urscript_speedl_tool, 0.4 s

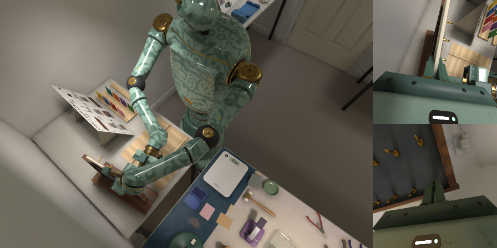R -223 931 263, -46 24 -85, 86 -11 -50, 5. L -279 881 257, -52 80 29, 49 0 87, 8. Base. Camera 1156, 0 87 50, 100 0 0

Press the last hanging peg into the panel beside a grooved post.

speedl(in_tool([-0.009, 0.001, 0.024, 0.00, 0.00, 0.00]), a=5) # right
rq_move(255) # right
speedl(in_tool([0.000, 0.000, 0.000, 0.00, 0.00, 0.00]), a=5) # left
rq_move(255) # left
set_base([0.000, 0.000, 0.000])
